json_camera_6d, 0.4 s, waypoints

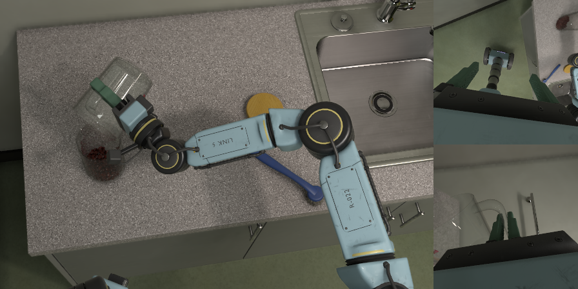R -237 -116 1169, -73 -67 16, 2 -25 -97, 9. L -157 258 795, -9 38 92, 34 -86 38, 110. Camera 2311, 9 -38 -92
{"right": {"position": [-0.237, -0.116, 1.169], "rotation": [-0.685, 0.701, -0.198, 0.020, -0.253, -0.967], "gripper": 0.009}, "left": {"position": [-0.157, 0.258, 0.795], "rotation": [-0.935, -0.351, 0.057, 0.345, -0.857, 0.383], "gripper": 0.110}}

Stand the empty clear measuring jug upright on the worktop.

{"right": {"position": [-0.198, -0.170, 1.209], "rotation": [-0.630, 0.501, -0.593, 0.261, -0.583, -0.769], "gripper": 0.000}, "left": {"position": [-0.157, 0.258, 0.795], "rotation": [-0.935, -0.351, 0.057, 0.345, -0.857, 0.384], "gripper": 0.110}}
